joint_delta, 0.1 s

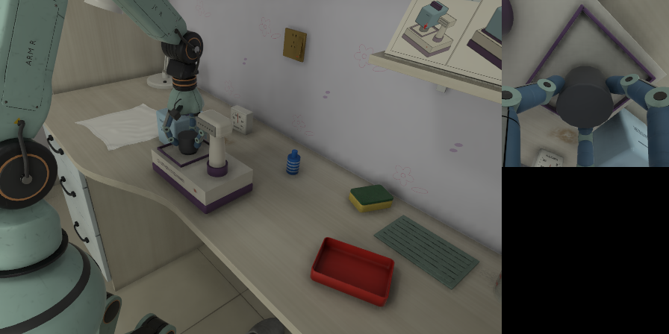R joints 9 9 116 3 44 -90, 390 -63 108, 1 0 -100, 19 98 0, 48, tips 0 -33 146, 28 17 146, -27 16 146. Torso joints 156. Base. Camera -313 -579 587, 76 35 -55, 44 -90 4

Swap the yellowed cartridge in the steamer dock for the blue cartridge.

R500484493498523504485t500527489i473478483m528482484 B500500500
